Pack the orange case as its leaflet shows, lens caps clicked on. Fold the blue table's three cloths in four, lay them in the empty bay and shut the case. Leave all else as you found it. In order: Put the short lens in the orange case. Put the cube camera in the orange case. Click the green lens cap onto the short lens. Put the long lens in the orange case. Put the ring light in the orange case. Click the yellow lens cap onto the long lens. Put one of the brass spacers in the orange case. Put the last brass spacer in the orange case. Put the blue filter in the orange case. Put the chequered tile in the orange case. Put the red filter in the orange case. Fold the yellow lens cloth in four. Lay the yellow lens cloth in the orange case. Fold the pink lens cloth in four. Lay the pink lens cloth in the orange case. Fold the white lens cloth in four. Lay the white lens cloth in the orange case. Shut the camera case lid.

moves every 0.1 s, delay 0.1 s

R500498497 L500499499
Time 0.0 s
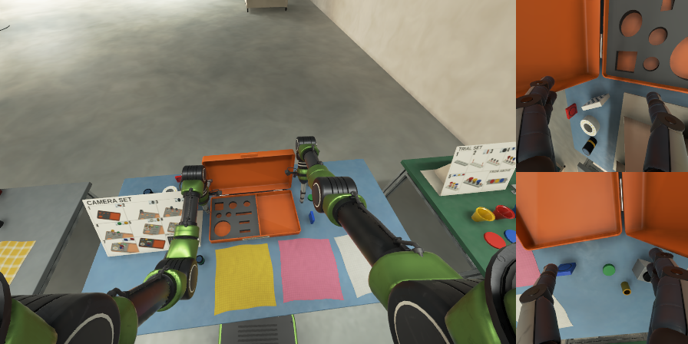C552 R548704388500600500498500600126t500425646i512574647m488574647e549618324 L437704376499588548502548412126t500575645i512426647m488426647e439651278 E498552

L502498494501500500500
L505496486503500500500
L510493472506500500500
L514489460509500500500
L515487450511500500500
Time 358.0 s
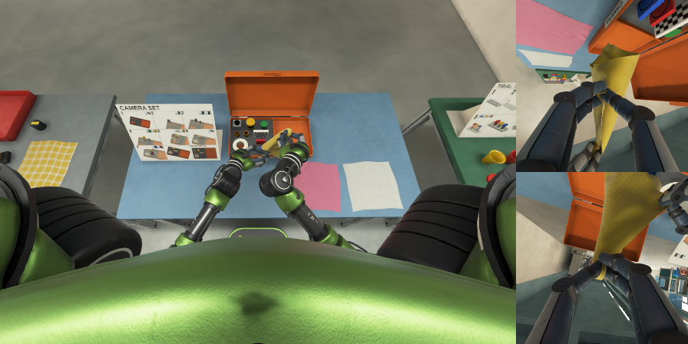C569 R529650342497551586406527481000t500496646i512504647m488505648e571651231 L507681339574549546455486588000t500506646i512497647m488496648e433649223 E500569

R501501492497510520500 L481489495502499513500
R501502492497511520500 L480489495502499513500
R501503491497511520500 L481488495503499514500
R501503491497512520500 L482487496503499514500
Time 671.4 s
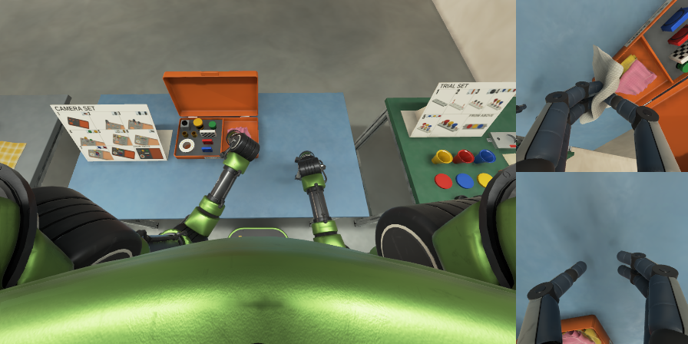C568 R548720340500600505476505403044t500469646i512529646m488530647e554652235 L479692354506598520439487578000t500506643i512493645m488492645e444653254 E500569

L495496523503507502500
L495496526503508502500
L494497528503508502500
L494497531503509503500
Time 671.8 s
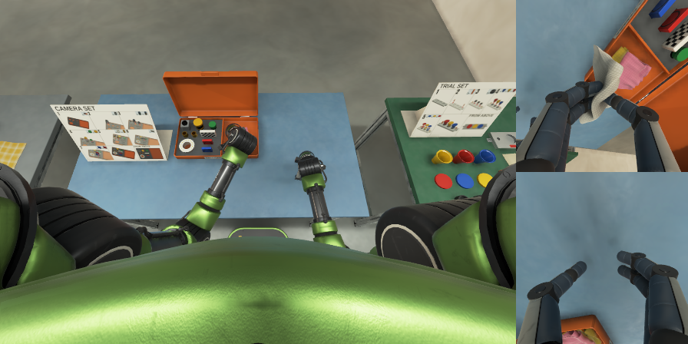C568 R548720340500600505476505403044t500469646i512529646m488530647e554652235 L477691362505597522446484582000t500506643i512493645m488492645e445653258 E500569

L494497533503510503500
L494497536503510503500
L494498538503511503500
L494499539502511504500
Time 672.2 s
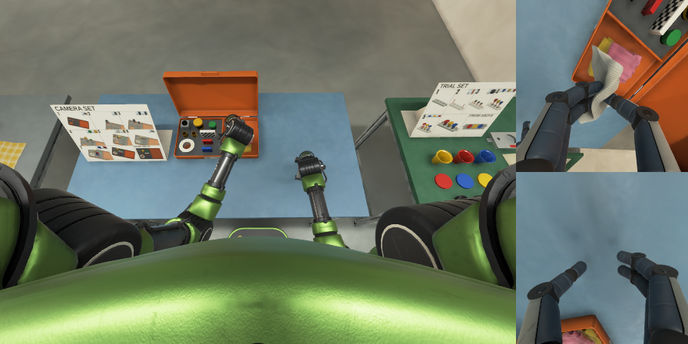C568 R548720340500600505476505403044t500469646i512529646m488530647e554652235 L475690374504597525457480588000t500506643i512493645m488492645e448652266 E500569

L494499539502511504500
L495499540502511504500
L495501539502511504500
L495502538502511504500
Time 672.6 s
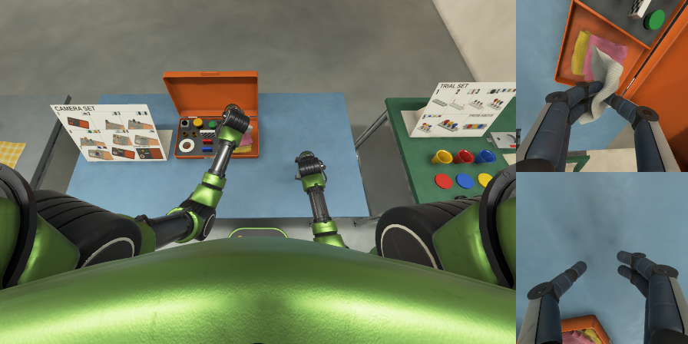C568 R556720338500600505475505403044t500469646i512529646m488530647e560652233 L482691384504597525468477592000t500506643i512493645m488492645e456650272 E500569

L496503537501511504500
L496504535501510504500
L497504533501510503500
L497505530501509503500
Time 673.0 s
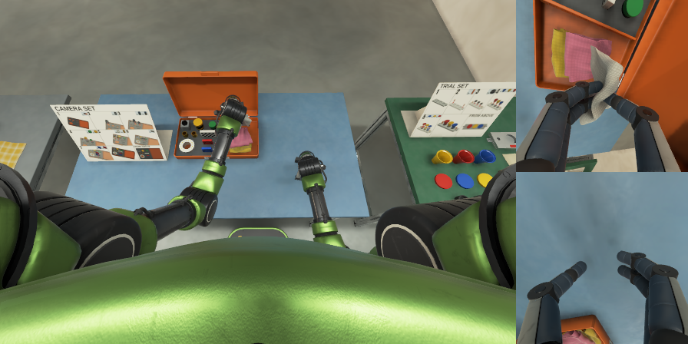C568 R556720338500600505475505403044t500469646i512529646m488530647e560652233 L481692396502597526480475595000t500506643i512493645m488492645e458647281 E500569

L497505528501508503500
L498505525500507503500
L498504522500506503500
L498503520500506502500
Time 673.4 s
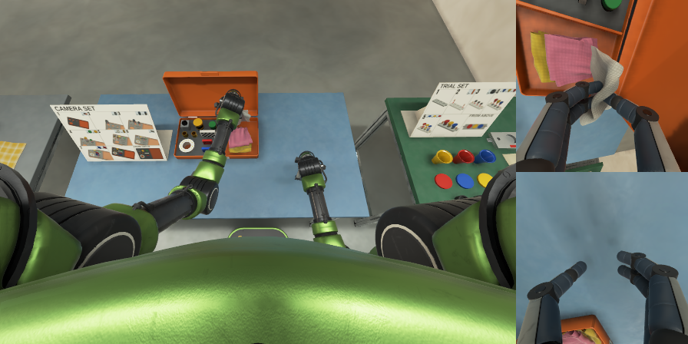C568 R556720338500600505475505403044t500469646i512529646m488530647e560652233 L481694405501597526489475596000t500506643i512493645m488492645e459644289 E500569

L498503517501505502500
L499503515501505501500
L499503513501504501500
L499502509
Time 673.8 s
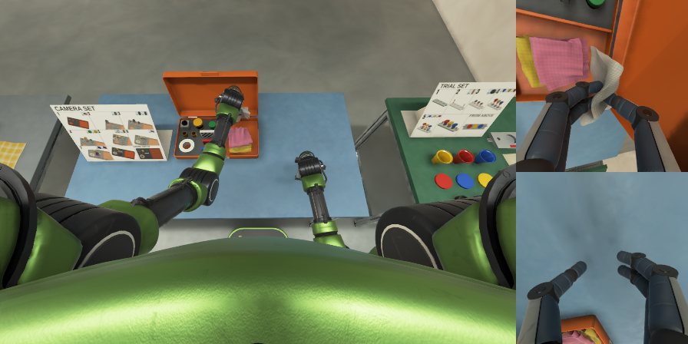C568 R556720338500600505475505403044t500469646i512529646m488530647e560652233 L480695411501597526495474596000t500506643i512493645m488492645e460641295 E500569

L499501505
hold
hold
hold
